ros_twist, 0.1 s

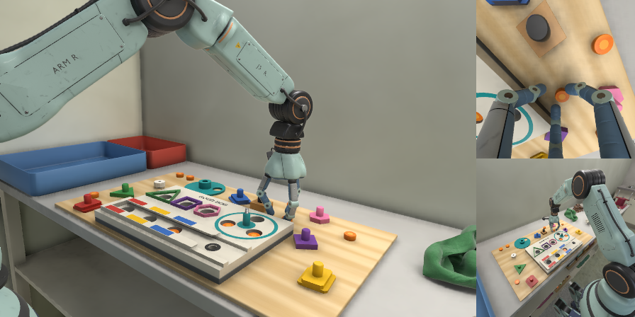R 530 -177 815, -1 1 -100, 43 -90 -1, 36, tips 0 -26 147, 23 13 147, -23 13 147. Base. Camera -139 -562 1130, 76 60 -24, 62 -78 3

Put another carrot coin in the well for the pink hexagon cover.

twist: {linear: {x: 0.000, y: 0.000, z: -0.023}, angular: {x: 0.00, y: 0.00, z: 0.00}}
gripper: {position: 0.030}
thumb: {thumb_x: 0.000, thumb_y: 0.000, thumb_z: 0.000}
index: {index_x: -0.013, index_y: -0.005, index_z: -0.005}
middle: {middle_x: 0.013, middle_y: -0.005, middle_z: -0.005}
cmd_vel: {linear: {x: 0.000, y: 0.000}, angular: {z: 0.00}}
